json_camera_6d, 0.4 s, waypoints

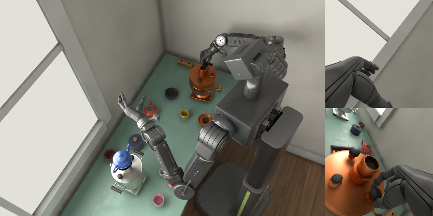R 263 -267 1944, 7 54 84, -98 19 -4, 6, tips 2 25 105, 24 50 105, 5 37 59, -8 33 53, -18 33 48. L -126 -51 1365, -2 -85 52, 98 9 19, 81, tips 13 10 103, 18 -89 104, 3 -90 105, -11 -90 102, -24 -88 86. Base. Camera 1748, -9 -53 -84
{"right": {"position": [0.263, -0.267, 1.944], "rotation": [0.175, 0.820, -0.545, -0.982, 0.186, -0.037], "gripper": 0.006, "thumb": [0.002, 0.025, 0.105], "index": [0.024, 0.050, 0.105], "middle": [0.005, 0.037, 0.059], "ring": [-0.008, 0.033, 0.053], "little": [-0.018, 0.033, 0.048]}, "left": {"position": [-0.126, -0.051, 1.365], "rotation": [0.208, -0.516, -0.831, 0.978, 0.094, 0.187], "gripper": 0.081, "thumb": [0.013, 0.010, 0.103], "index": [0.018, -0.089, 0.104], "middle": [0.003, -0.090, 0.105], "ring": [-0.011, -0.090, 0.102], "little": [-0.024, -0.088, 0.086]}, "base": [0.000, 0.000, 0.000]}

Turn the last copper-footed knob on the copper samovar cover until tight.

{"right": {"position": [0.264, -0.267, 1.944], "rotation": [0.175, 0.820, -0.545, -0.982, 0.186, -0.036], "gripper": 0.000, "thumb": [0.017, 0.039, 0.100], "index": [0.016, 0.038, 0.100], "middle": [0.005, 0.037, 0.059], "ring": [-0.008, 0.033, 0.052], "little": [-0.018, 0.033, 0.048]}, "left": {"position": [-0.126, -0.051, 1.365], "rotation": [0.209, -0.517, -0.830, 0.978, 0.094, 0.187], "gripper": 0.081, "thumb": [0.013, 0.010, 0.103], "index": [0.018, -0.089, 0.104], "middle": [0.003, -0.089, 0.105], "ring": [-0.011, -0.090, 0.102], "little": [-0.024, -0.088, 0.086]}, "base": [0.000, 0.000, 0.000]}
